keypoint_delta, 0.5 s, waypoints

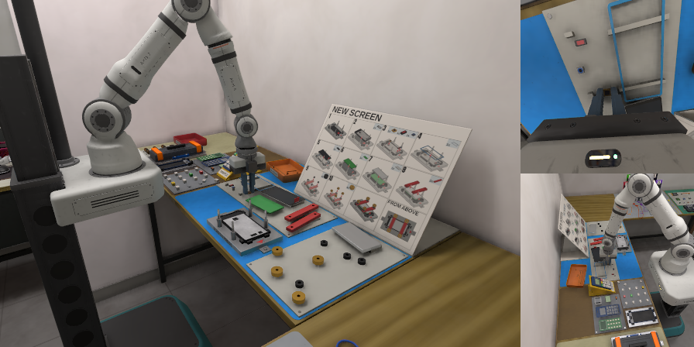R -54 467 1043, 0 100 0, 91 0 42, 13. Base. Camera 1305, -1 37 93, 100 3 0

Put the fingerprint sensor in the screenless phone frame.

R496472470504499502495499499 B500500500
